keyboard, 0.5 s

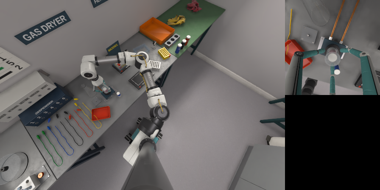R -339 791 356, 0 100 0, 79 0 61, 62, tips 0 -37 200, 33 19 200, -32 19 200. Camera 893, 0 93 36, 100 0 0

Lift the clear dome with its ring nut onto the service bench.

> d1 r2 x21 thumb 0 6 1 index -4 -2 0 middle 4 -2 0
